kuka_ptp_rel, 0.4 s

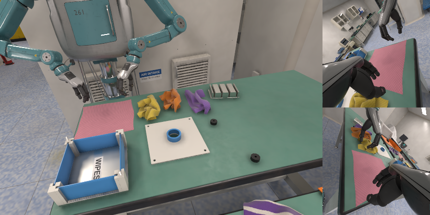R joints 27 49 -77 120 10 -46 40, 297 -108 70, 2 2 -100, 71 70 3, 34, tips 15 22 124, 21 71 125, 4 72 125. L joints 8 41 -51 121 16 -52 20, 311 111 78, 3 -2 -100, -75 66 -4, 34, tips 15 -23 124, 21 -71 125, 4 -72 125. Torso joints 436. Base. Camera 1102 175 503, -81 10 -57, 18 98 -8

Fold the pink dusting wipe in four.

R: PTP_REL {A1 -0.57, A2 -1.29, A3 -0.28, A4 -2.14, A5 -0.74, A6 1.17, A7 -0.32}
R: GRIP(34.5)
L: PTP_REL {A1 -0.60, A2 -1.78, A3 -2.28, A4 -2.62, A5 -1.44, A6 2.40, A7 -2.11}
